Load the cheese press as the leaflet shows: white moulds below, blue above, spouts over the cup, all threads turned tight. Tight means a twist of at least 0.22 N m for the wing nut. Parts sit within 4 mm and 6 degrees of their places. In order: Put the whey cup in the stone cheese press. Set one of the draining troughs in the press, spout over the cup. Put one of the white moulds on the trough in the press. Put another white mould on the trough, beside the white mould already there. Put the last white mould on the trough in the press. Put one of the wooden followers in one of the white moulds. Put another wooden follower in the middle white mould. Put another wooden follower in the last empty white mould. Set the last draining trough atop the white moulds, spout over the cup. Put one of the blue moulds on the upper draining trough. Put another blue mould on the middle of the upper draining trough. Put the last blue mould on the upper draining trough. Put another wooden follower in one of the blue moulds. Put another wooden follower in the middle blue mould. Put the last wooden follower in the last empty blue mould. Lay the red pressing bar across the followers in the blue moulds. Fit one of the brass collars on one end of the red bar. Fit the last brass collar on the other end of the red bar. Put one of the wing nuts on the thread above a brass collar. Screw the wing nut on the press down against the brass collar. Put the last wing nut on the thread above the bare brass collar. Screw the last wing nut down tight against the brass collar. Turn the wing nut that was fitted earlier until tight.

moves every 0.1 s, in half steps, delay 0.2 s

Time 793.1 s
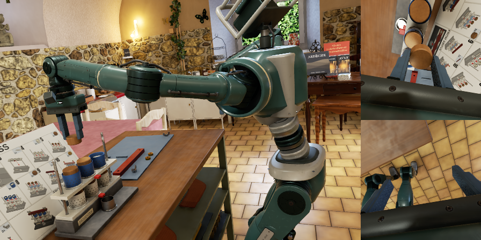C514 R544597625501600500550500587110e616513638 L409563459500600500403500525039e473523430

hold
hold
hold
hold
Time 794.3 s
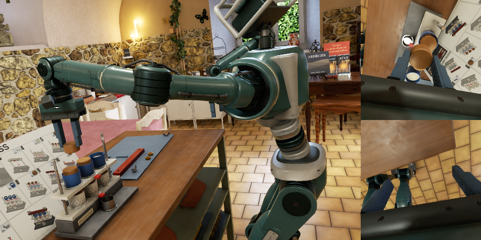C514 R534597618501600500544500590110e602513635 L413563448500600500402500518039e479523416

L516538596502512501500
L515538587502512501500
L513532571501512498500e483498530
L509524550501508498500e488496523
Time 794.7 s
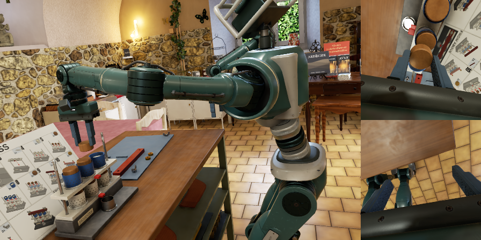C514 R534597618501600500544500590110e602513635 L416570468500600500403500526039e475524421

L507516534502506501500
L504508517
hold
hold
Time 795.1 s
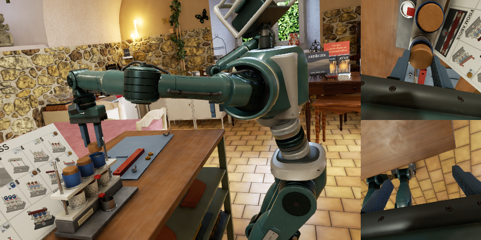C514 R534597618501600500544500590110e601513635 L418575477500600500405500531039e473524426

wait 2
L501508498
L501518498
L500520500498500499500
L500514500
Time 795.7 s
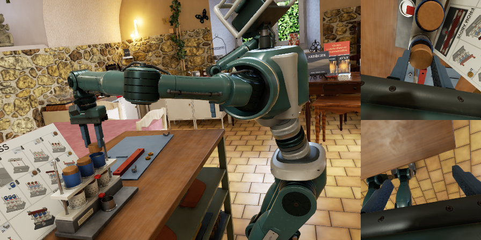C514 R534597618501600500544500590110e601513635 L418576478500600500405500531039e472524426

L500514500
L500516500
L500516500
L500512500
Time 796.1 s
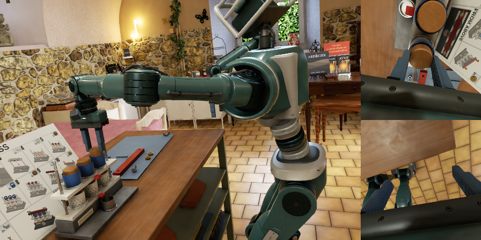C514 R534597618501600500544500590110e601513635 L418579477500600500405500531039e472525426

hold
L500502500
hold
hold
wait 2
